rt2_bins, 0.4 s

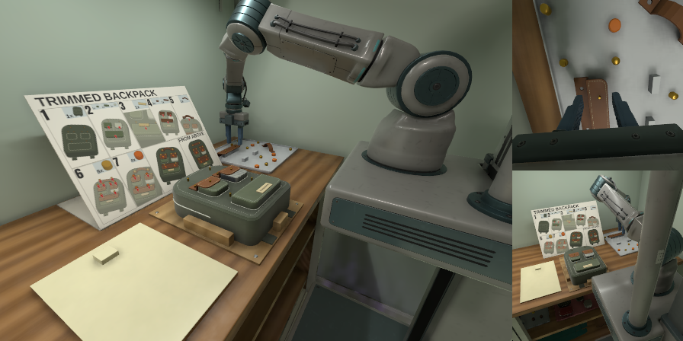R 643 -166 46, 0 0 -100, -100 -7 0, 42. Base. Camera 94 587 324, 46 -79 -40, -86 -51 3

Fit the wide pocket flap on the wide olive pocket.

0 128 128 118 128 128 128 157 128 128 128
